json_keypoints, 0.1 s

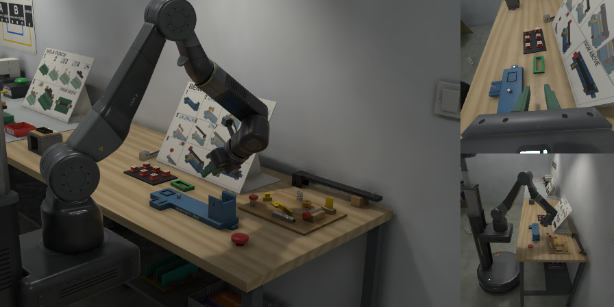R 505 -4 88, -3 75 -66, 100 -2 -7, 29. Base. Camera -596 -1212 668, 67 68 -30, 72 -70 2
{"arm": {"points": [508.5, -93.6, 167.0, 481.2, -3.1, 89.2, 529.6, -4.3, 86.0]}, "base": [0.0, 0.0, 0.000]}

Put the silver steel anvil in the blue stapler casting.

{"arm": {"points": [507.7, -94.3, 171.2, 473.9, -4.2, 92.3, 539.7, -7.1, 88.4]}}
